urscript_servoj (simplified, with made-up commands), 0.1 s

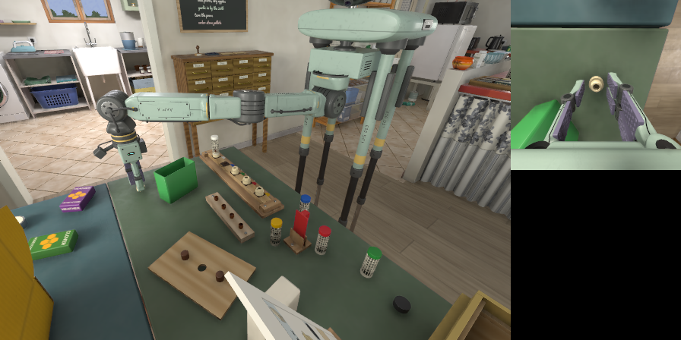R joints 5 97 97 33 80 93 -27, 884 -259 29, 0 0 -100, -19 -98 0, 38. Torso joints 594. Camera 1077 440 472, -61 -58 -53, -70 72 1
servoj([0.0893, 1.6975, 1.6860, 0.5742, 1.4045, 1.6173, -0.4715])
rq_move(175)
set_torso([0.594])

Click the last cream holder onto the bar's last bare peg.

rq_move(234)
